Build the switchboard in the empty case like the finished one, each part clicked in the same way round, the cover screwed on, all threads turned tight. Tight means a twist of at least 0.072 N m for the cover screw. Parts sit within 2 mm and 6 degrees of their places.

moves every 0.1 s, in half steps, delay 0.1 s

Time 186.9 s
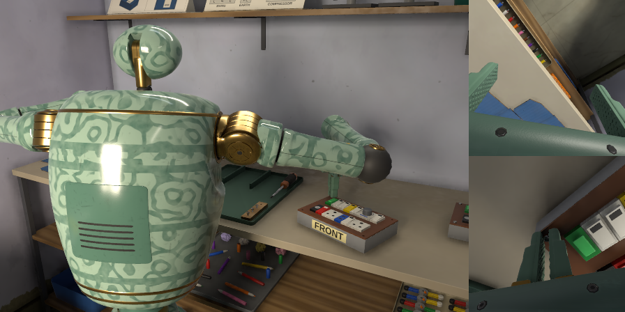C518 R577635557501600500498500400007e581581484 L374619593500600500402500481110e319571547

R496500500501622503500
R497500501502622501500
R497500501502620501500
R497500501502622501500
R496500503502622501500
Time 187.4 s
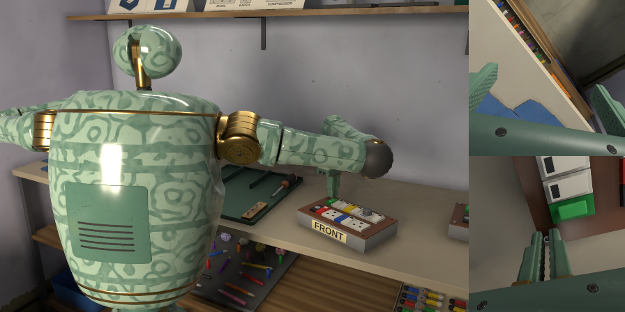C518 R577635557500600500409500458007e582578484 L374619593500600500402500481110e319571547

R498500503502620501500
R499502502502620501500
R499502502502622501500
R499502502500622500500
R501502503500614500500
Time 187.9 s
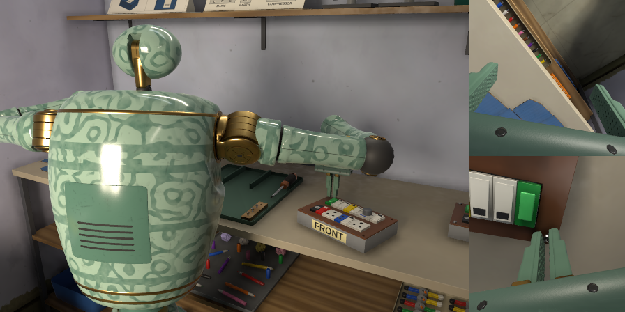C518 R577635557500600500423500564007e582576485 L374619593500600500402500481110e319571547

R501502503502598501500
R502502501503572499500
R502502501501534498500
hold
hold
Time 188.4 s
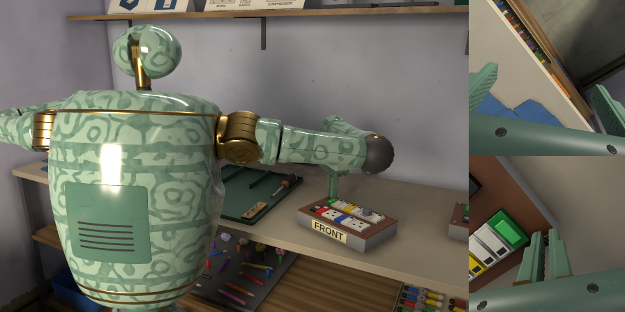C518 R576635557500600500475500597007e582576485 L374619593500600500402500481110e319571547

R500500500500500500500
hold
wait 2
R502500501502472501510
R502500501502440501505
R500500500500414500500
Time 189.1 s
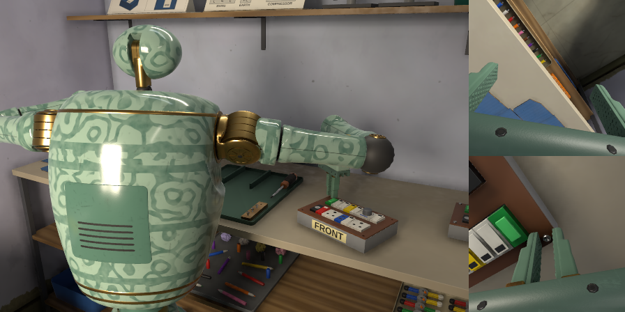C518 R577635557500600500454500589012e582576485 L374619593500600500402500481110e319571547

R499500497500396500500
R501500498500390500500
R500498500500390500500
R500498500500388500500
R500500500500388500500
